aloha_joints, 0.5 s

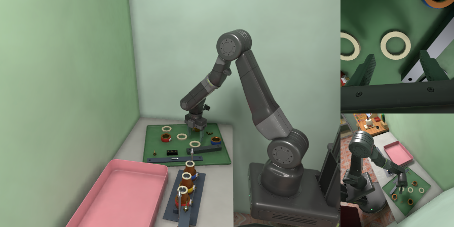R joints 27 43 94 1 43 -87, 443 -271 61, 0 1 -100, -86 52 1, 72. Torso joints 431. Base. Camera 313 818 795, 21 -86 -48, -97 -22 -3
[0.480, 0.753, 1.644, 0.009, 0.749, -1.514, 0.66, 0.431, 0.000, 0.000, 0.000]

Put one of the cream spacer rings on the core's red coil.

[0.486, 0.804, 1.645, 0.003, 0.692, -1.517, 0.66, 0.431, 0.000, 0.000, 0.000]
